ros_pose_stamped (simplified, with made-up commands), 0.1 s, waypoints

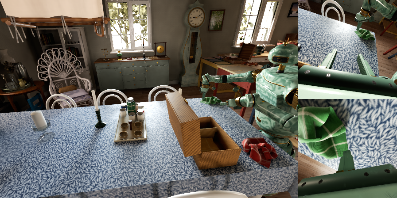R 550 -259 52, 1 0 -100, 43 90 1, 0. L 479 113 196, 34 -78 -53, -92 -39 -1, 60. Base. Camera 857 1073 683, 16 -88 -44, -99 -17 -3
right_pose: {position: {x: 0.5499, y: -0.2590, z: 0.0521}, orientation: {x: 0.219, y: 0.976, z: 0.002, w: 0.004}}
right_gripper: {position: 0.0000}
left_pose: {position: {x: 0.4790, y: 0.1130, z: 0.1958}, orientation: {x: 0.727, y: -0.484, z: 0.408, w: 0.266}}
left_gripper: {position: 0.0597}
base: {forward: 0.0000, left: 0.0000, turn_left: 0.000}

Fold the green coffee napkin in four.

right_pose: {position: {x: 0.5453, y: -0.2448, z: 0.0913}, orientation: {x: 0.267, y: 0.964, z: 0.019, w: 0.011}}
left_pose: {position: {x: 0.4792, y: 0.1130, z: 0.1956}, orientation: {x: 0.727, y: -0.484, z: 0.408, w: 0.266}}
base: {forward: 0.0000, left: 0.0001, turn_left: 0.000}
